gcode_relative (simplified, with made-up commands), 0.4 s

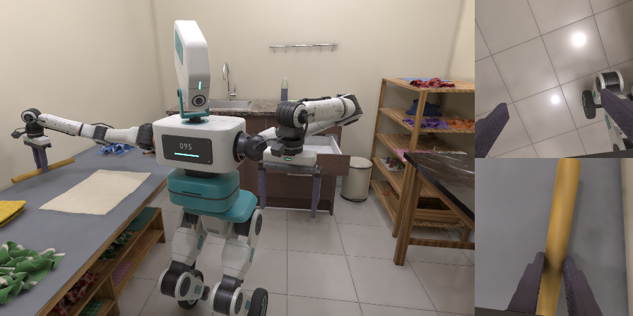R 157 -801 849, 1 -8 -100, -9 -99 8, 27. L 287 398 946, 0 0 -100, 0 -100 0, 128. Base. Camera 967 532 1351, -87 -36 -35, -37 93 -2

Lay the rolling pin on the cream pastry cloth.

T1 G91 G1 X-1.8 Y37.2 Z4.7 A0.8 B0.5 C2.9 S0.0
